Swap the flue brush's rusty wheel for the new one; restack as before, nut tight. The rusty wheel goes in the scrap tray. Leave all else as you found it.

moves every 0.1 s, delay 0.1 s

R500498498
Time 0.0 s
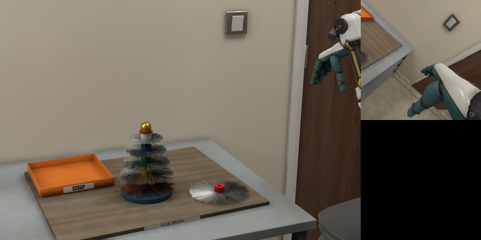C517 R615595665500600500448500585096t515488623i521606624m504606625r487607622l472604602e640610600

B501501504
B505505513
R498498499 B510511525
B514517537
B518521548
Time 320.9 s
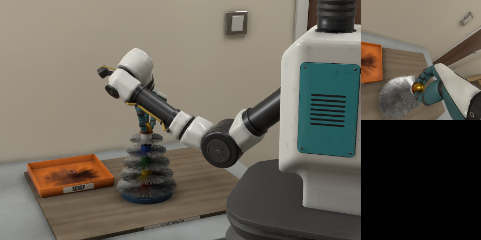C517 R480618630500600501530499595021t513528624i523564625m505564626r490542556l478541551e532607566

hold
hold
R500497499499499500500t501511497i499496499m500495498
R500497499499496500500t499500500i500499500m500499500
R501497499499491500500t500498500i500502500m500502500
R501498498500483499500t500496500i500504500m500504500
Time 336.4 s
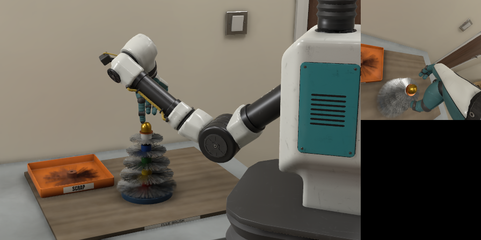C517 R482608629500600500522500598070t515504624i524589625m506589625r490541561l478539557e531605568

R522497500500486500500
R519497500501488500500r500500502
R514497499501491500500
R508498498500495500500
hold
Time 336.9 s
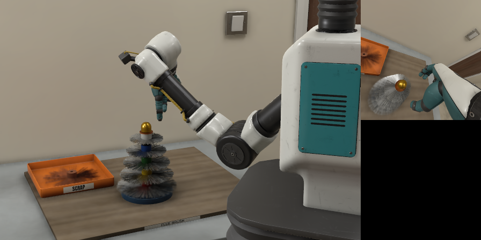C517 R491607630500600500501500600071t515504624i524589625m506589625r490540566l478539559e542611573

hold
hold
hold
hold
hold
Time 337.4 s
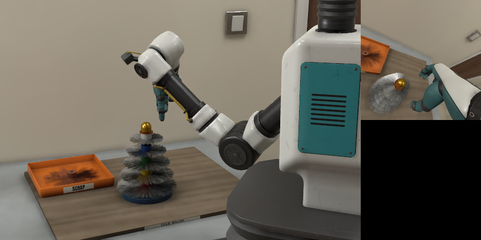C517 R492607630500600500499500600071t515504624i524589625m506589625r490540566l478539559e543611573

hold
hold
hold
hold
hold
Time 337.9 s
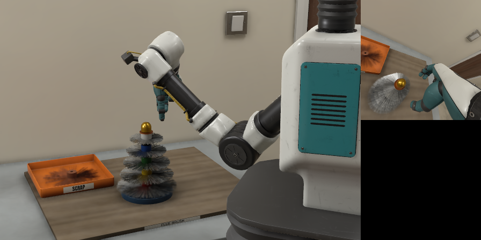C517 R492607630500600500499500600071t515504624i524589625m506589625r490540566l478539559e543611573

done
